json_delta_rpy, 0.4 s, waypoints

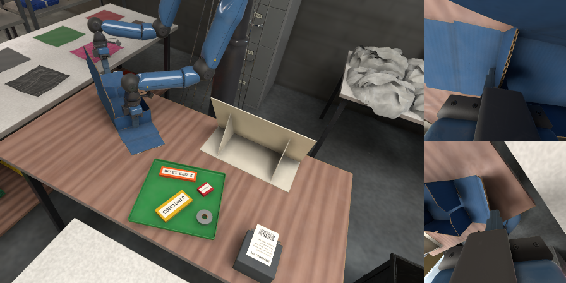R 494 -240 73, 0 32 -95, 1 -95 -32, 0. L 492 148 16, 0 0 -100, 1 -100 0, 6. Base. Camera 760 1062 863, -45 -55 -70, -84 52 12

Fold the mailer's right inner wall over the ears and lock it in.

{"right": {"position": {"x": 1.3, "y": 32.8, "z": -41.2}, "rotation": {"roll": 14.4, "pitch": 0.4, "yaw": 0.1}}, "left": {"position": {"x": 0.0, "y": -0.2, "z": -11.2}, "rotation": {"roll": 0.0, "pitch": -0.7, "yaw": 0.1}, "grip": 0.00}, "base": {"forward": -0.2, "left": 0.5, "turn_left": 0.0}}
